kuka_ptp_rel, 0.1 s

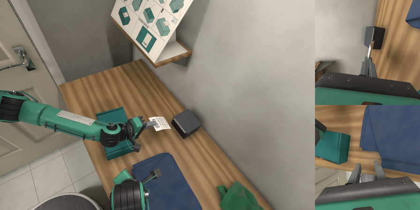R joints 30 32 -58 113 39 -81 56, 486 -77 147, 21 26 -94, 12 -96 -24, 36. L joints 30 21 -60 87 -27 -47 -17, 699 68 153, 92 -13 -36, -36 7 -93, 0. Torso joints 831. Base. Camera 427 -171 803, 45 39 -81, 77 -62 13

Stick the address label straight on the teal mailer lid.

L: PTP_REL {A1 -2.37, A2 2.11, A3 0.42, A4 3.03, A5 -2.36, A6 0.30, A7 1.27}
L: GRIP(0.0)
